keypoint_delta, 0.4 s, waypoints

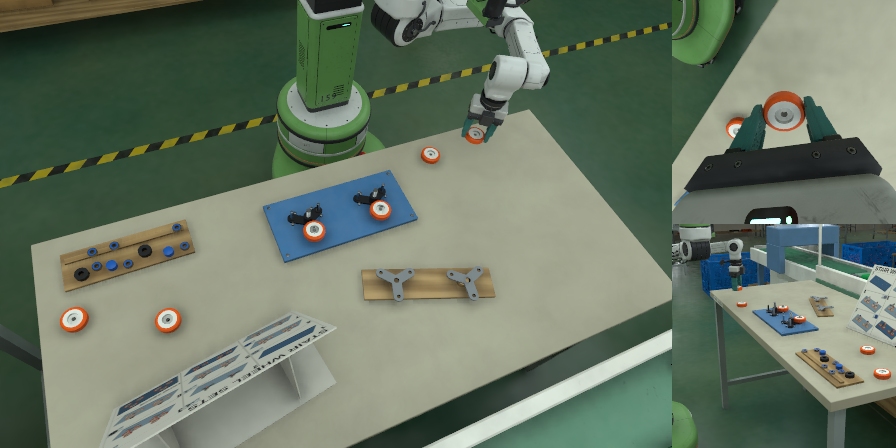R 486 967 922, 0 100 0, 97 0 -25, 54. Base. Camera 1041, 7 85 52, 100 -8 0

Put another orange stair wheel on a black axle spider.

R450424468510500497491500502 B500500500
